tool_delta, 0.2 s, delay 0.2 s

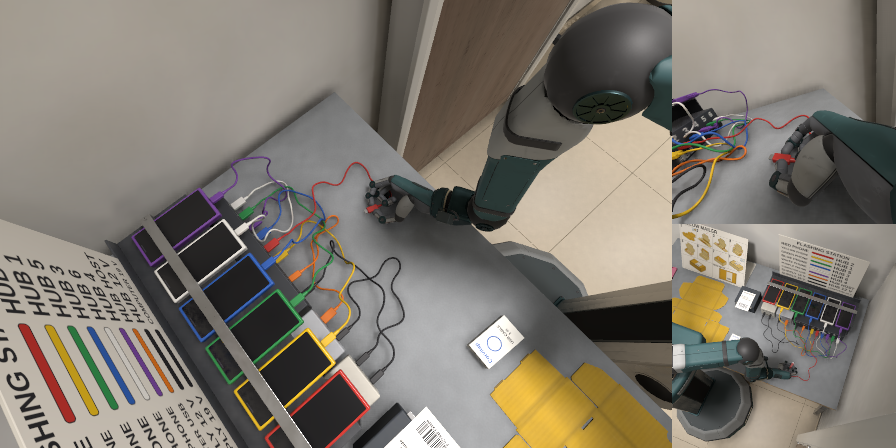R 37 716 263, -80 50 -32, -37 -1 93, 1, tips 17 34 106, 18 58 108, 6 43 65. Base. Camera 719, -5 95 31, 100 5 0

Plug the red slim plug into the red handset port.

R498499502499508502499t500502499i501497498m500501501 B500500500
